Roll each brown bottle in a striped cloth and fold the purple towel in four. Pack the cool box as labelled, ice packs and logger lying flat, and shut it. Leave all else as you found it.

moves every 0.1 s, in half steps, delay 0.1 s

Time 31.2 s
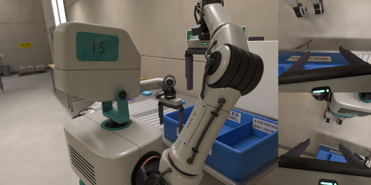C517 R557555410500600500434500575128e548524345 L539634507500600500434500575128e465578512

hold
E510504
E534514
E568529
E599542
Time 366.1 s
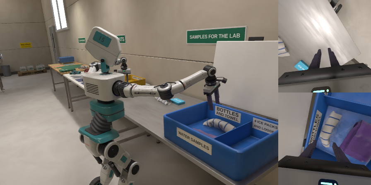C517 R622630566522596519429529436071e537589537 L458633761500600500400500497030e386576742

R500500500
hold
R498500502500498500511
R489494515498492500500
R477488530496486498500
R462480549494478497500
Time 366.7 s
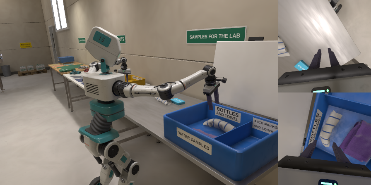C517 R620629567521596519431529434071e537589537 L458633761500600500400500497030e386576742

R451474564494470497500
R448472571492466497500
R448472571492466495500
R448474573493466495500
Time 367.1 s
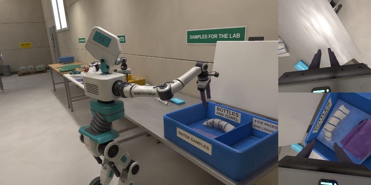C517 R611624580521596518447527420082e536589535 L458633761500600500400500497030e386576742

R450480571493468495500e503488508
R452486572493468495500
R454490572495466494500
R456500572495466494500
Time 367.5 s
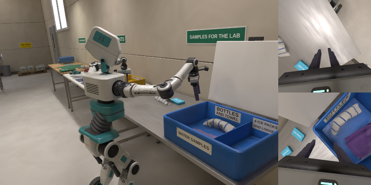C517 R600620596521596518470524408082e537587537 L458633761500600500400500497030e386575742

R458504574495466492500
R460506574497466492500
R460508574497466492500
R460510572497466492500
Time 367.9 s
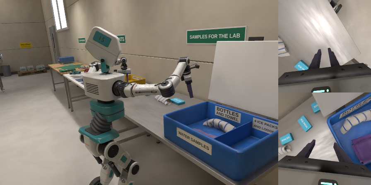C517 R591620612522596520496521402082e540586541 L458633761500600500400500497030e386575742

R460508574497466492500
R462508574499468492500e513488529
R462510574499466490500e510484527
R460510574499466490500e513490533
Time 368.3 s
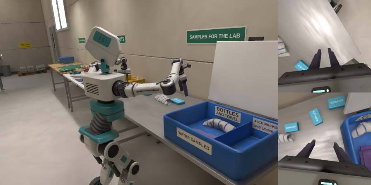C517 R582622628523595523522518404082e543585547 L458633761499600500400499497030e386576742

R460510574499466492500e513492533
R462510576501466492500e513494537
R464510575501466490500
R468514575499466490500
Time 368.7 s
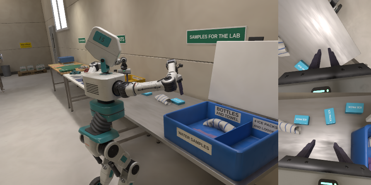C517 R574624645523593528547515413082e546582555 L458633761500600500400500497030e386575742

R472514575497466490500
R475516577497466488500
R477516576497466488500
R479518576497466488500
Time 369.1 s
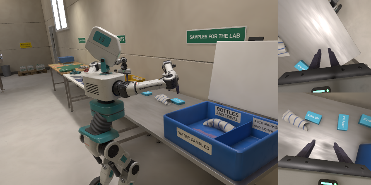C517 R568627662523592532569508428082e549581567 L458633761499600500400500497030e386575742

R483518576497466486500
R483518576497468486500e501496560
R481518578499466486500e499498558
R483518578501466486500e497502558
